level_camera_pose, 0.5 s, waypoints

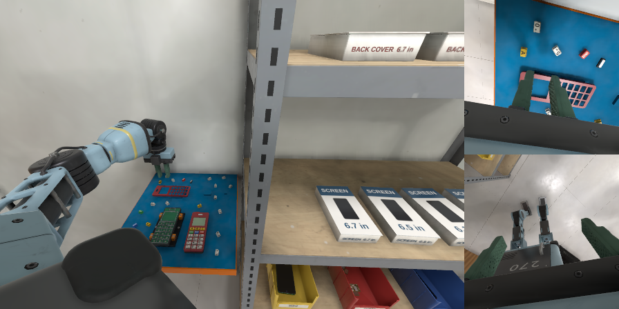R 224 190 -37, 0 100 -1, 78 0 -63, 110. L -288 485 629, 0 100 0, 100 0 -5, 23. Base. Head 39 32. Camera 548, 0 52 85, 100 0 0
R556548241500600499578500437110 L428621407500600500600500495023 B500500500 E500500

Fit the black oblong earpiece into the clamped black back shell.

L430621408500600502600500510025
